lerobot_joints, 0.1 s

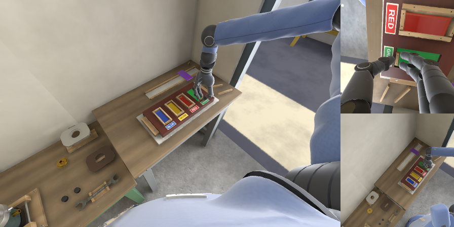R joints 101 49 -120 106 -72 5 114, 696 -357 67, -9 -2 -100, 86 51 -9, 12, tips 0 -18 176, 15 17 178, -15 16 178. Torso joints 787. Base. Head -13 53. Camera 130 -24 734, 58 -13 -80, -23 -97 0
{"j1.pos": 101.2, "j2.pos": 49.2, "j3.pos": -119.9, "j4.pos": 105.9, "j5.pos": -71.7, "j6.pos": 4.7, "j7.pos": 114.4, "grip.pos": 8, "thumb_x.pos": 0.0, "thumb_y.pos": -18.0, "thumb_z.pos": 176.2, "index_x.pos": 15.2, "index_y.pos": 17.0, "index_z.pos": 178.0, "middle_x.pos": -15.2, "middle_y.pos": 15.7, "middle_z.pos": 178.2, "t1.pos": 787.1, "forward.pos": 0.0, "left.pos": 0.0, "turn_left.pos": 0.0, "pan.pos": -13.0, "tilt.pos": 53.1}

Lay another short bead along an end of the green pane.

{"j1.pos": 101.3, "j2.pos": 51.5, "j3.pos": -119.0, "j4.pos": 108.7, "j5.pos": -69.8, "j6.pos": 1.3, "j7.pos": 118.1, "grip.pos": 8, "thumb_x.pos": 0.0, "thumb_y.pos": -18.5, "thumb_z.pos": 176.2, "index_x.pos": 15.2, "index_y.pos": 16.7, "index_z.pos": 178.0, "middle_x.pos": -15.2, "middle_y.pos": 16.2, "middle_z.pos": 178.2, "t1.pos": 787.1, "forward.pos": 0.0, "left.pos": 0.1, "turn_left.pos": 0.0, "pan.pos": -13.1, "tilt.pos": 52.9}
